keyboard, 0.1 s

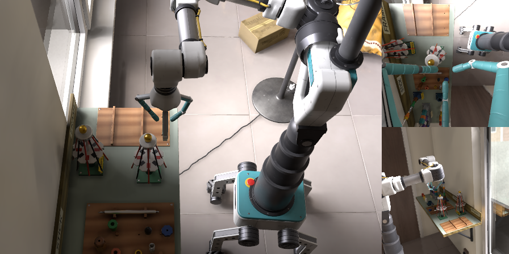R -6 1196 748, 0 100 1, 89 0 -46, 38, tips 0 -25 167, 22 13 167, -22 13 168. Base. Camera 1493, 5 84 53, 100 -6 0

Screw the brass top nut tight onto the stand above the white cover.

esc
